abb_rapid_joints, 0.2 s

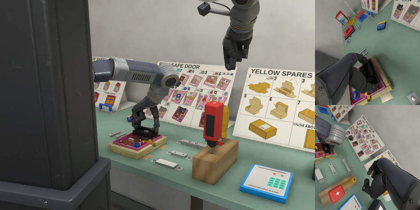R joints 78 99 -98 125 65 -51 49, 423 -244 305, 0 0 -100, 99 17 0, 5, tips 17 33 106, 18 61 108, 6 43 74, -10 40 66, -22 39 59. L joints -11 48 -55 43 8 -94 116, 545 50 60, -4 -5 -100, -37 -93 6, 76, tips 15 -3 124, 24 -94 125, 6 -94 125, -10 -43 55, -22 -41 51. Torso joints 705. Base. Camera -414 -250 428, 93 25 -27, 26 -97 -1
T_ROB_R: MoveAbsJ [77.8,98.5,-97.8,125.2,64.8,-50.9,49.1], vmax, fine, tool0;
T_ROB_R: g_MoveTo 4.6;
T_ROB_R: Set_thumb [17.3,32.6,106.2];
T_ROB_R: Set_index [17.9,61.4,107.6];
T_ROB_R: Set_middle [6.2,43.2,73.7];
T_ROB_R: Set_ring [-9.5,40.2,65.6];
T_ROB_R: Set_little [-21.5,39.4,59.5];
T_ROB_L: MoveAbsJ [-11.3,48.5,-55.0,42.8,8.4,-94.0,115.7], vmax, fine, tool0;
T_ROB_L: g_MoveTo 75.8;
T_ROB_L: Set_thumb [15.4,-3.2,124.3];
T_ROB_L: Set_index [24.2,-93.9,125.5];
T_ROB_L: Set_middle [6.4,-94.0,125.1];
T_ROB_L: Set_ring [-10.0,-43.1,55.5];
T_ROB_L: Set_little [-21.9,-41.3,50.8];
Set_torso [705.1];
Set_base [0.0,0.0,0.0];

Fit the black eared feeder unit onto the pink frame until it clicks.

T_ROB_R: MoveAbsJ [77.7,98.5,-97.8,125.1,64.8,-51.0,49.1], vmax, fine, tool0;
T_ROB_R: g_MoveTo 4.4;
T_ROB_R: Set_thumb [17.4,32.1,105.9];
T_ROB_R: Set_index [18.2,61.8,107.3];
T_ROB_R: Set_middle [6.1,43.2,73.5];
T_ROB_R: Set_ring [-9.6,40.3,65.2];
T_ROB_R: Set_little [-21.4,39.4,59.6];
T_ROB_L: MoveAbsJ [-10.7,48.1,-55.0,43.4,8.3,-93.7,115.7], vmax, fine, tool0;
T_ROB_L: g_MoveTo 61.1;
T_ROB_L: Set_thumb [17.6,-41.3,118.4];
T_ROB_L: Set_index [22.8,-74.0,125.5];
T_ROB_L: Set_middle [6.1,-75.1,123.1];
T_ROB_L: Set_ring [-10.2,-43.4,55.3];
T_ROB_L: Set_little [-21.5,-41.3,50.8];
Set_base [0.0,0.1,0.0];
